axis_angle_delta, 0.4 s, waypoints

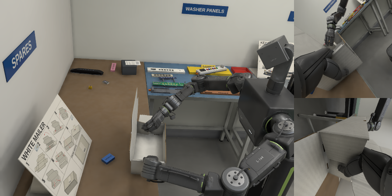R 584 -137 847, 80 -10 -59, 12 99 0, 0, tips 16 36 102, 19 47 103, 7 45 102, -10 64 102, -23 65 91. L 567 147 829, -3 -24 -97, 12 96 -24, 5, tips 14 -31 103, 18 -47 104, 3 -49 104, -10 -49 101, -24 -57 91. Base. Camera 715 996 1709, -9 -85 -51, -99 6 8

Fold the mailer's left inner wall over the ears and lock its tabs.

right position: -0.1 0.0 -0.1; rotation: 0.41 -0.75 -0.53 0.1; thumb: 0.5 1.8 -0.9; index: -0.1 -0.6 -0.2; middle: -0.3 -1.2 -0.7; ring: 0.0 0.0 0.0; little: 0.0 0.0 0.0
left position: 0.1 -0.1 -0.2; rotation: 0.99 -0.09 0.11 8.0; gripper: 0.0; thumb: 0.3 -2.8 -1.5; index: -0.1 1.0 -0.5; middle: 0.0 0.1 -0.1; ring: 0.0 0.1 0.0; little: 0.0 0.2 0.0
base: 0.0 0.0 0.0
